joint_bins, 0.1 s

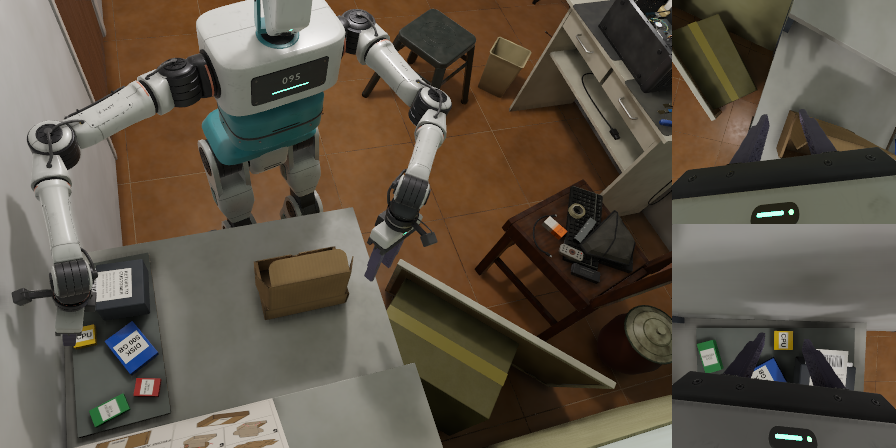R joints 106 76 -110 71 -102 92 -75, 408 -659 963, -11 -27 -96, -94 35 0, 68. L joints 91 9 -76 58 -97 88 -116, 610 15 1025, 16 -18 -97, 25 -94 22, 55. Torso joints 380. Base. Camera 947 -442 2144, -38 33 -87, 48 87 12

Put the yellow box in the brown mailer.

127 134 128 136 126 121 115 127 128 128 128 127 128 128 128 110 128 128 128 128
